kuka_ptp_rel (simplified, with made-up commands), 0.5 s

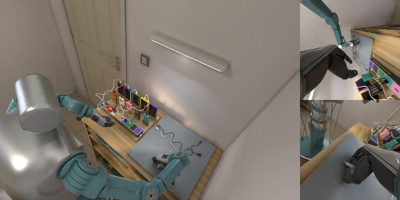R joints 41 43 -24 59 85 -97 -90, 438 -379 813, -17 0 -99, 1 100 0, 16, tips 17 25 107, 17 68 108, 6 44 74. L joints 52 30 -64 142 25 -71 -25, 384 -11 1023, 77 -14 -62, 17 98 -1, 16, tips 15 -25 125, 15 -69 126, 7 -43 74. Torso joints 319. Base. Camera 26 -521 1843, 58 39 -71, 63 -77 9

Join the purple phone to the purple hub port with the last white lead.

R: PTP_REL {A1 -0.03, A2 -0.08, A3 -0.04, A4 -0.26, A5 -0.07, A6 0.11, A7 -0.24}
R: GRIP(9.3)
R: SET_thumb({thumb_x 1.0, thumb_y 5.1, thumb_z 0.0})
R: SET_index({index_x 0.1, index_y -5.4, index_z 0.1})
L: GRIP(16.2)
